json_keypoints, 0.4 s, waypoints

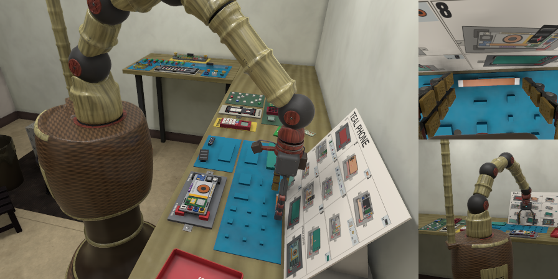R 399 -566 26, 0 0 -100, -67 -74 0, 107. Camera -65 -991 577, 42 75 -51, 88 -48 2
{"arm": {"points": [399.2, -566.1, 146.2, 442.2, -518.9, 26.3, 356.6, -613.3, 26.2]}}

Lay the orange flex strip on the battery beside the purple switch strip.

{"arm": {"points": [398.4, -567.7, 136.5, 441.9, -520.3, 16.8, 356.3, -614.6, 16.1]}}
